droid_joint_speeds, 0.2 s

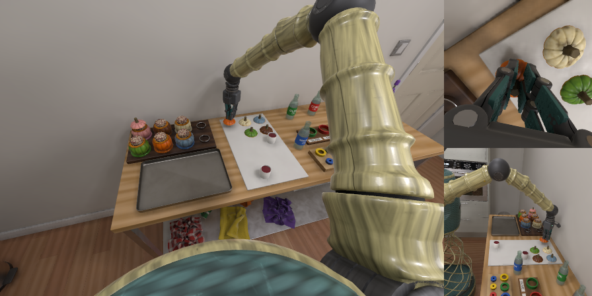R joints 124 21 19 78 -34 -53 63, 889 -299 69, 0 1 -100, -74 -68 0, 12. Torso joints 649. Base. Head -16 45. Camera 128 -25 620, 67 -20 -71, -28 -96 0

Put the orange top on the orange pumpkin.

[0.22, -0.17, 0.03, 0.16, 0.11, -0.06, 0.16, 0.91, -0.001, 0.000, 0.000, 0.00, 0.00, 0.00]
